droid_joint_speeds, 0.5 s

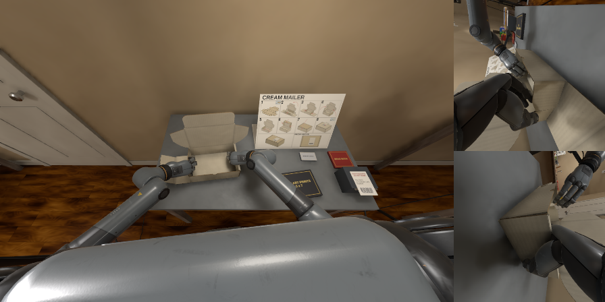R joints -1 22 -31 97 44 -38 -86, 515 -96 805, 62 0 -79, 0 100 0, 4, tips 16 38 123, 24 57 124, 6 58 123, -14 59 120. L joints -8 47 -37 117 37 -25 -68, 467 152 866, 70 1 -72, -1 100 1, 22, tips 17 -26 124, 25 -65 125, 6 -64 124, -14 -64 121. Torso joints 783. Base. Head -6 58. Camera 116 -7 1524, 53 -5 -85, -10 -99 0

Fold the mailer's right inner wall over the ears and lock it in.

[-0.01, 0.00, 0.00, 0.01, 0.00, 0.00, 0.00, 1.00, 0.000, 0.000, 0.000, 0.000, 0.000, 0.000, 0.000, 0.000, 0.000, 0.000, 0.000, 0.000, 0.35, 0.57, -0.05, -0.01, 1.45, 0.02, -0.38, 0.71, 0.000, -0.001, 0.000, -0.001, -0.005, 0.000, 0.000, -0.005, 0.000, 0.001, -0.003, 0.000, 0.001, 0.000, 0.000, 0.000, 0.00, 0.00]
